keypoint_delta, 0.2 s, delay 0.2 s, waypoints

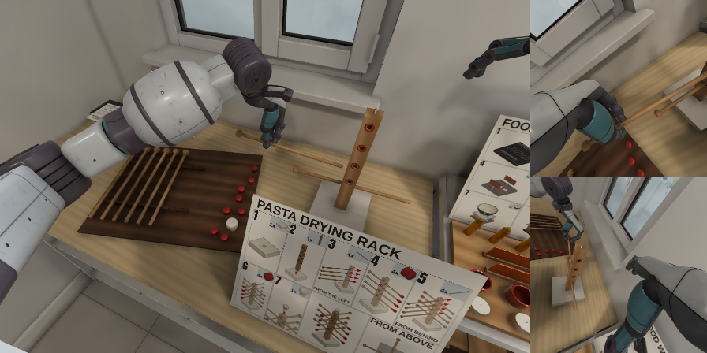R 452 259 403, 0 100 1, -38 -1 92, 119, tips 21 -44 130, 30 160 131, 5 160 132. L 11 483 578, -9 98 -18, -43 -21 -88, 5, tips 22 -46 153, 34 -71 154, 9 -71 154. Base. Head 17 48. Camera 684, 0 74 67, 100 0 0

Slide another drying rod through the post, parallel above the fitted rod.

R502500500499500500496500499t500500500i500500500 L507503501501500502497498494t502485495i499507497m500507497 B500500500 E499500
